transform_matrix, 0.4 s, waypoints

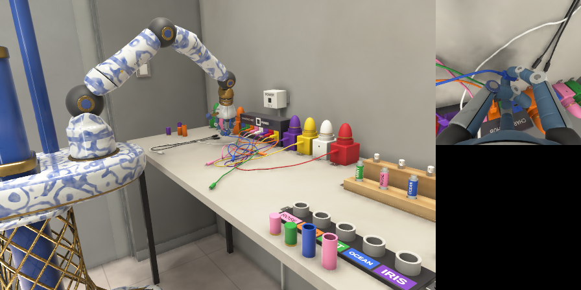R 627 111 48, 11 32 -94, 37 86 34, 16, tips 0 28 102, 10 0 145, -10 -1 144. Base. Camera -63 -1060 360, 47 85 -26, 86 -50 -7
matrix: -0.921 0.374 0.109 0.627 0.389 0.862 0.324 0.111 0.027 0.340 -0.940 0.048; gripper: 0.016; thumb: 0.000 0.028 0.102; index: 0.010 0.000 0.145; middle: -0.010 -0.001 0.144
base: 0.000 0.000 0.000

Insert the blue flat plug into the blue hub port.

matrix: -0.753 0.616 -0.231 0.576 0.399 0.708 0.583 0.089 0.522 0.346 -0.779 0.073; gripper: 0.019; thumb: 0.000 0.028 0.103; index: -0.010 -0.004 0.133; middle: 0.011 -0.003 0.132
